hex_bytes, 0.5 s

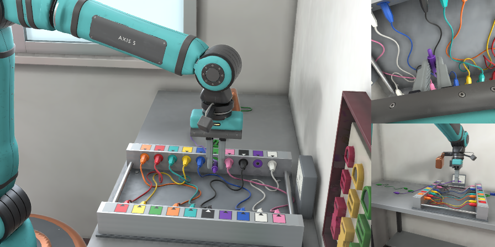R 69 544 988, 0 100 0, -99 0 12, 12. Camera 651, 0 41 91, 100 0 0

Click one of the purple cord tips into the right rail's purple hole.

ACA71EA3C800800800FF3
